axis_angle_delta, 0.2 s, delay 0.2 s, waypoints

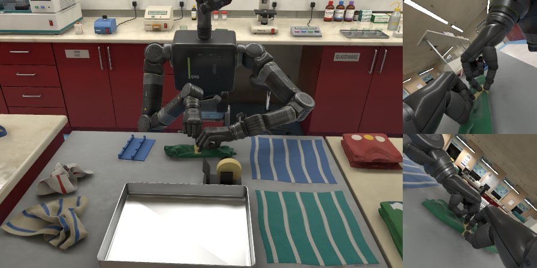R 492 -7 826, 44 4 -90, 89 8 44, 0, tips 15 40 123, 16 58 125, 7 45 64, -10 42 57, -21 41 52. L 534 6 821, 10 -57 -82, -14 81 -58, 0, tips 21 -44 80, 17 -46 124, 6 -44 74, -10 -40 66, -22 -39 59. Base. Camera 1603 68 1520, -86 -5 -51, -5 100 0

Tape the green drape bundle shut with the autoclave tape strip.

right position: 0.0 0.0 -0.2; rotation: 0.96 0.06 0.28 0.2; thumb: 0.1 0.4 -0.1; index: 0.1 -0.7 -0.2; middle: 0.0 0.0 -0.1; ring: 0.0 0.1 -0.1; little: 0.0 0.0 -0.1
left position: 0.0 0.0 -0.2; rotation: 0.94 -0.30 -0.20 0.2; thumb: 0.0 -0.1 0.0; index: 0.0 0.1 0.0; middle: 0.0 0.0 0.0; ring: 0.0 0.0 0.1; little: 0.0 0.0 0.0
base: 0.0 0.0 0.0
